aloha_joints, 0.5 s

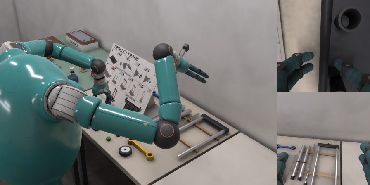R joints 51 64 -9 119 56 -88 128, 543 -297 1142, 77 8 -64, 11 -99 0, 126, tips 0 -75 146, 12 74 147, -12 74 147. L joints 64 52 -70 106 71 -80 64, 410 164 804, 1 -1 -100, -100 7 -1, 37, tips 0 27 146, 12 -26 147, -12 -27 147. Torso joints 485. Base. Camera -458 -1126 1823, 56 64 -52, 75 -66 -1
[1.122, 0.905, -1.228, 1.854, 1.233, -1.400, 1.110, 0.29, 0.000, 0.027, 0.146, 0.012, -0.026, 0.147, -0.012, -0.027, 0.147, 0.882, 1.120, -0.161, 2.073, 0.970, -1.540, 2.238, 1.00, 0.000, -0.075, 0.146, 0.012, 0.074, 0.147, -0.012, 0.074, 0.147, 0.485, 0.000, 0.000, 0.000]

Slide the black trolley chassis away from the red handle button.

[1.110, 0.897, -1.235, 1.844, 1.217, -1.389, 1.109, 0.22, 0.000, 0.022, 0.146, 0.012, -0.021, 0.147, -0.012, -0.022, 0.147, 0.882, 1.120, -0.162, 2.073, 0.970, -1.540, 2.238, 1.00, 0.000, -0.075, 0.146, 0.012, 0.074, 0.147, -0.012, 0.074, 0.147, 0.485, 0.000, 0.000, 0.000]
